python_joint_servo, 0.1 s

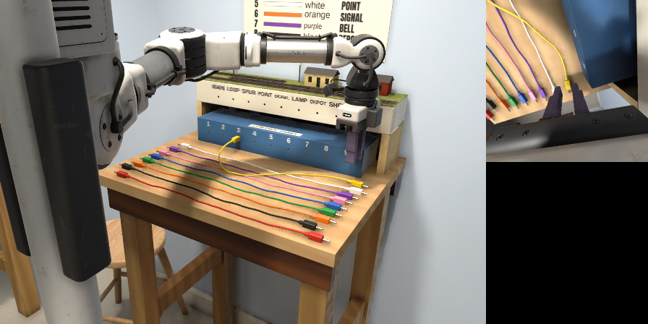R joints -24 96 91 84 -96 -89 36, 791 -188 69, 1 -1 -100, 99 -11 1, 20. Torso joints 630. Base. Camera -59 -447 407, 77 50 -38, 55 -84 1
arm.servo_j([-0.412, 1.679, 1.583, 1.474, -1.670, -1.558, 0.621])
arm.gripper.move(0.020)
torso.move(0.630)
base.move(0.000, 0.000, 0.000)

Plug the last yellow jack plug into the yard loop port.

arm.servo_j([-0.374, 1.663, 1.596, 1.447, -1.652, -1.557, 0.665])
